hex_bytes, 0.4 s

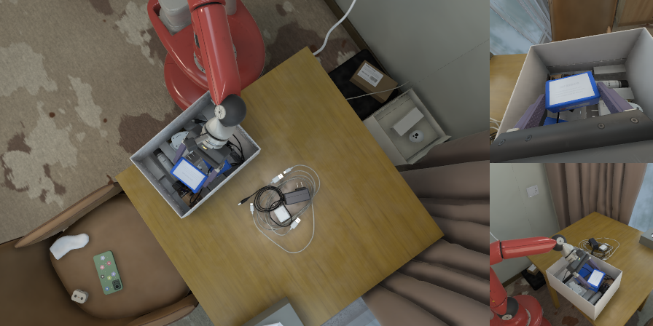R -136 967 51, -48 63 -60, -78 1 63, 94. Camera 1050, 1 100 7, 100 -1 0

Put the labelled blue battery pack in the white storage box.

7A27FE86A8008008003B5
